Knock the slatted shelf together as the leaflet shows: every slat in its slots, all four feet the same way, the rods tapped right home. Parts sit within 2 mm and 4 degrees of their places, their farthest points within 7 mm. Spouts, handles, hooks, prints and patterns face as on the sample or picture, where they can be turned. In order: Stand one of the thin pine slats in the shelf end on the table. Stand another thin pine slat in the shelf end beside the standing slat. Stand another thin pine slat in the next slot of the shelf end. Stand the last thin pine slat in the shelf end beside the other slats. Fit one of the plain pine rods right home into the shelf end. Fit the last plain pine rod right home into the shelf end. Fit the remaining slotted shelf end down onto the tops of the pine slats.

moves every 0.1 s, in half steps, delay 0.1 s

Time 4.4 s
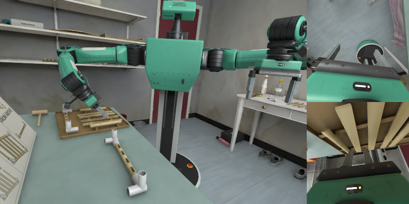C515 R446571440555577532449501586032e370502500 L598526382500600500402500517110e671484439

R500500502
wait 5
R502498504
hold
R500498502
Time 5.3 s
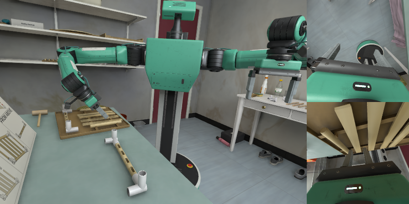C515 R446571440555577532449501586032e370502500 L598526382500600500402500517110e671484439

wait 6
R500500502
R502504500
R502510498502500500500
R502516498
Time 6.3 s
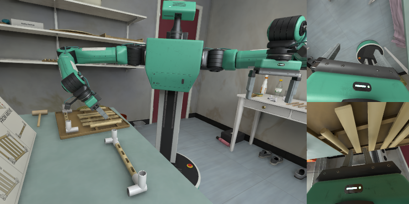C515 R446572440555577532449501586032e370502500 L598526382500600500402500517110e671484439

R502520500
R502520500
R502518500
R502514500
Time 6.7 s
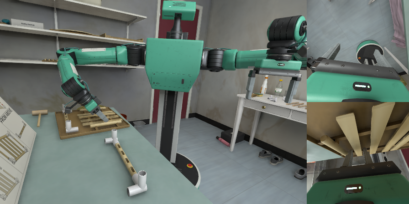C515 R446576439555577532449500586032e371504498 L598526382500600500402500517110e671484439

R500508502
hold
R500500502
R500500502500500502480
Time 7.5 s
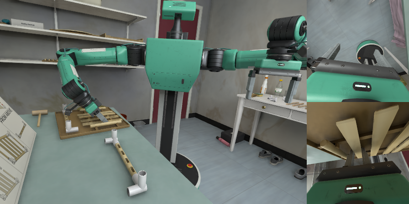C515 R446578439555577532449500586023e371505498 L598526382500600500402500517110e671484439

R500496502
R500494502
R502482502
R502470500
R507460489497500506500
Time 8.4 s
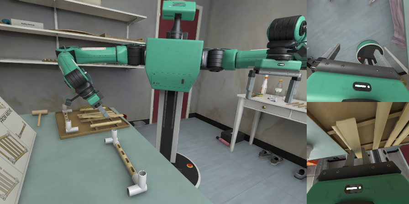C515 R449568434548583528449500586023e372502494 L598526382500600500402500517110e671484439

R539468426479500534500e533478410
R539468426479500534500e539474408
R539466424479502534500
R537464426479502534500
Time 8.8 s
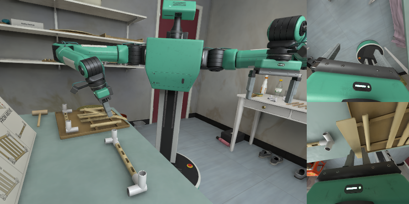C515 R457561418526595516449499586023e378496476 L598526382500600500402500517110e671483439

R537466426479500534500
R537472426481500534500
R537478426479500532500
R535484426479500532500
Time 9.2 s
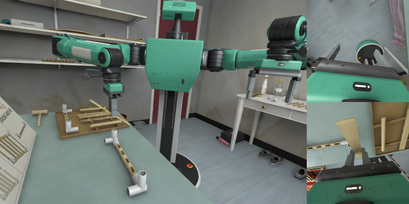C515 R465554401500600502450499587023e391490456 L598526382500600500402500517110e671484439

R535488426479500534500e585472423
R537490424479500534500e593470426
R537492426479500534500
R537492426479500534500
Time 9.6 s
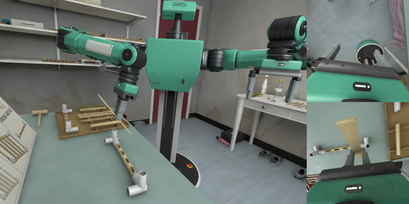C515 R474552384475596487450499587023e408483440 L598526382500600500402500517110e671484439

R537492426479500534500
R537492428479500534500
R535490428479500532500
R533492432481500532500
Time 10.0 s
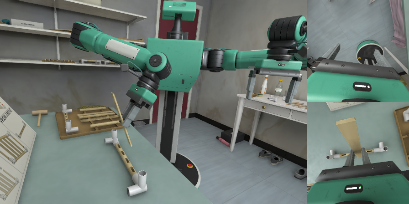C515 R482550368452584474451499587023e430480428 L598526382500600500402500517110e671484439

R530494437483500530500
R525500451486500523500
R517504464490500517500
R506508481495498509500
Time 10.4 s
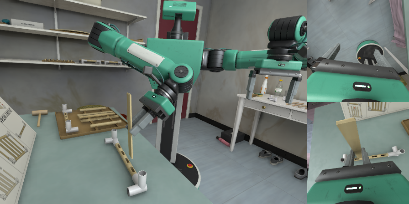C515 R489549354435567465452499588023e450481422 L598526382500600500402500517110e671484439

R501510494498498502500
R498508500
R498504502
R498502502
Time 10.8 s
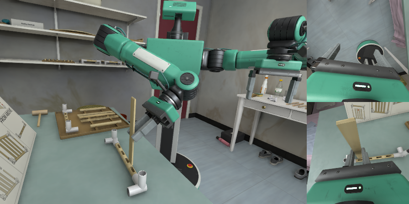C515 R491551351433564463451500587023e455483421 L598526382500600500402500517110e671484439

hold
hold
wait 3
R498498504
R496498504
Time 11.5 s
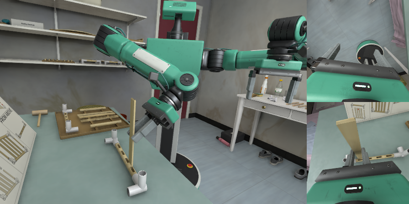C515 R491552351433564463451500587023e455483421 L598526382500600500402500517110e671484439

hold
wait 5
R500498502
R502500502
R504504502498502500500
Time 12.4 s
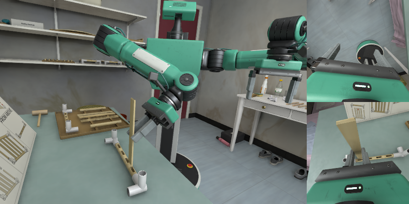C515 R491552351433564463451500587023e454483421 L598526382500600500402500517110e671484439

R506510501
R506514501
R504516504
R500520504500500498500
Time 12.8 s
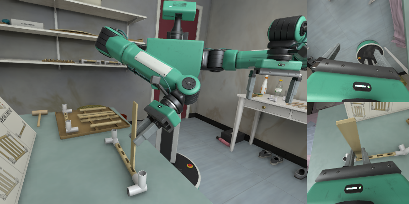C515 R492555351432563463452500588023e456485421 L598526382500600500402500517110e671484439

R498522502
R498522502502500498500
R498522502
R498518502
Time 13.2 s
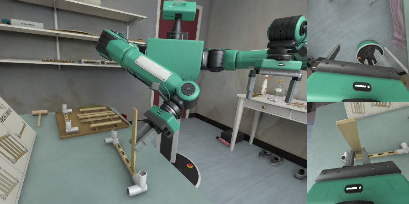C515 R492559351433564463452500588023e457488420 L598526382500600500402500517110e671484439

hold
R498516502502500496500
hold
R498514502
R498512502
R498506502
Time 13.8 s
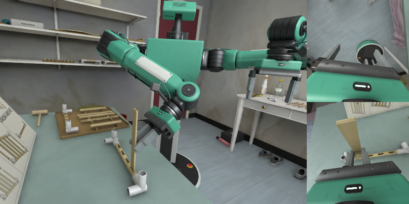C515 R492559351432563463452500588023e458488420 L598526382500600500402500517110e671484439

R498500502500500498500
R498498502
hold
hold
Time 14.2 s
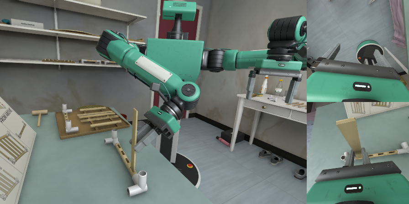C515 R492559351432564463452500588023e457488420 L598526382500600500402500517110e671484439

R498496502500500500510
R498496502500500500509
hold
hold
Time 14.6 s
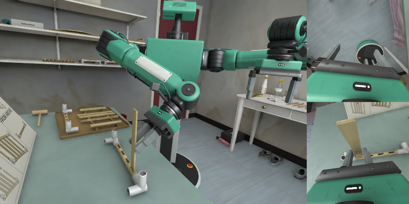C515 R492559351432564463452500588032e457488420 L598526382500600500402500517110e671484439

hold
R498498504
R505496508
R515490513
R524486520
R529482529502498496500
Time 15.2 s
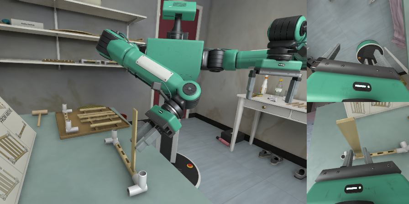C515 R494558352432564463452500588032e458487420 L598526382500600500402500517110e671484439

R516484543505498489500
R494488557510500483500
R470494567516500476500
R455494575519498470500
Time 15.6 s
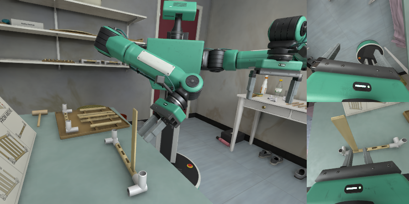C515 R497555361437570465451500587032e453484421 L598526382500600500402500517110e671484439

R447496578519498468500
R446496580521500468500
R446496582521500468500
R448496582521498468500
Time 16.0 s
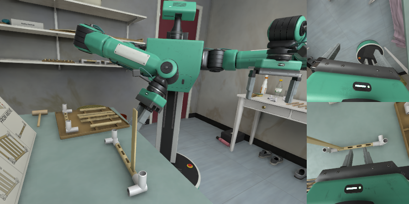C515 R487554377456586475450499587032e429483428 L598526382500600500402500517110e671484439

R448498582521498468500
R448496582521498468500
R448498580521500468500
R446504582521500468500
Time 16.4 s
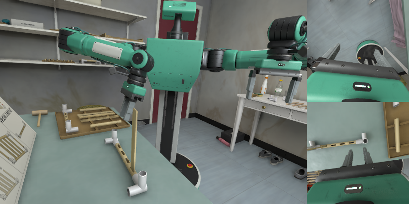C515 R476553394478597488448499586032e405485442 L598526382500600500402500517110e671484439

R446510582521498468500
R448516582521498468500
R450522581521498468500
R450524579521498468500
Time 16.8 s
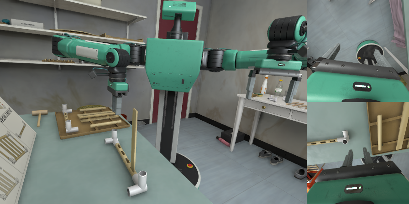C515 R465555411502600503447499585032e386491461 L598526382500600500402500517110e671484439

R450524579521498468500
R448524582521498468500
R448522582519498468500
R450520579519498468500
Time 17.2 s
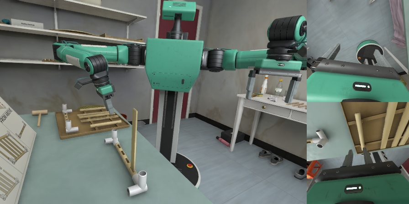C515 R454561428525595518445499584032e374497485 L598526382500600500402500517110e671484439

R451520577521498470500
R453520573519498472500
R460518560516500476500
R472516543510500483500
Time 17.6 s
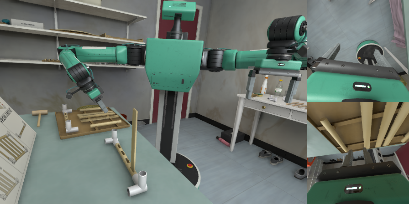C515 R443565445546583531444500583032e369499505 L598526382500600500402500517110e671484439

R484516526507498491500
R495514511
R500512502
R500510502500500500500
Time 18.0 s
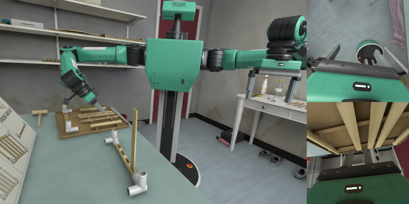C515 R439569451553577536444500583032e368500511 L598526382500600500402500517110e671484439

hold
R500502502
hold
hold
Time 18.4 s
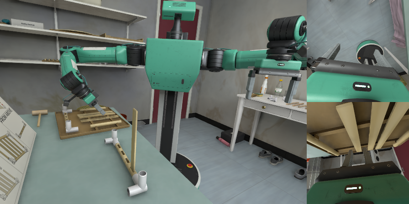C515 R439571451553577536444500583032e368500511 L598526382500600500402500517110e671484439

hold
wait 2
R502498500e501494490
hold
hold
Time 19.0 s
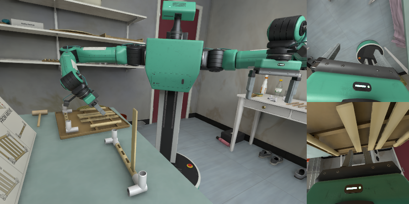C515 R439571451553577536444500583032e368500510 L598526382500600500402500517110e671484439

hold
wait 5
R500500502
R500506502
R500512504
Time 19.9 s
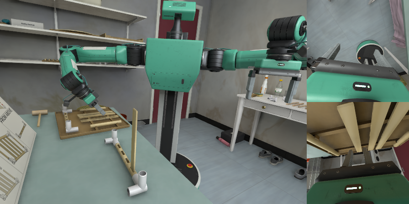C515 R439571451553577536443500583032e369500510 L598526382500600500402500517110e671484439

R500518504
R500522502
R500522500
R500518502
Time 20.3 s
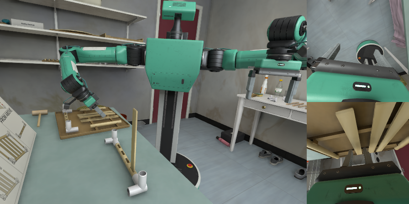C515 R439575451553577536443500583032e369501509 L598526382500600500402500517110e671484439

R500512502
R500508502
hold
hold
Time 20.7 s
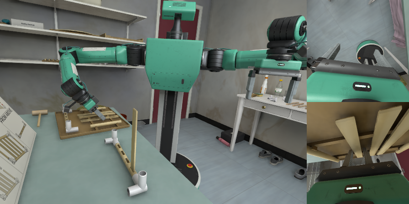C515 R439578451553577536444500583032e369502508 L598526382500600500402500517110e671484439

R500500500498500500480
hold
hold
hold
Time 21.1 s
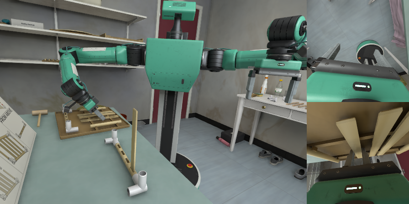C515 R439578451553577535444501583023e369502508 L598526382500600500402500517110e671484439

hold
R500496502
R500494502
R502482502
R504470500500500502500
R507460489497502506500
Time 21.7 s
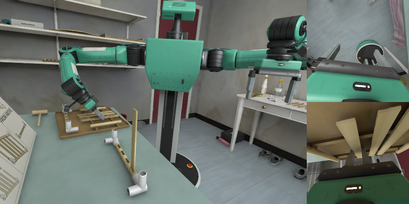C515 R439577451553577535443501582023e369501509 L598526382500600500402500517110e671484439

R514454475493502511500
R526456455488500519500
R536462438484500526500
R541466430481502530500e516484418
